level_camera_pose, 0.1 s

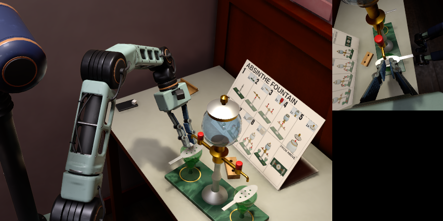R 74 1057 1145, 34 85 -40, -76 0 -65, 14. Base. Camera 1222, 0 63 77, 100 0 0
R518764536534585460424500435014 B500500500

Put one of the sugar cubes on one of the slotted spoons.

R519764535534585459423500436011
